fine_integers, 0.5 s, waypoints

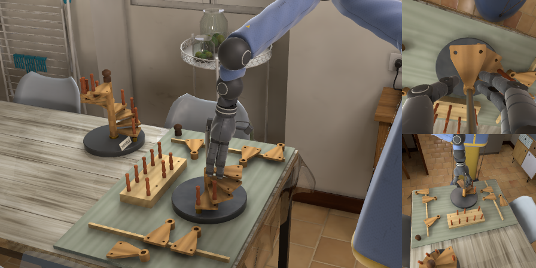R 671 -39 889, 11 10 -99, -43 90 5, 40, tips 0 -32 177, 15 30 178, -15 30 178. Base. Camera -166 1087 1735, 55 -69 -46, -79 -61 -3
67093,-3888,88928,-6637,29353,1164,3967,0,-3194,17666,1517,3044,17832,-1517,3000,17780,0,0,0

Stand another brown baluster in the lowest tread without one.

66694,-6586,92358,-7209,29316,1114,3997,0,-3204,17661,1517,2997,17835,-1517,2945,17767,2,-3,-2
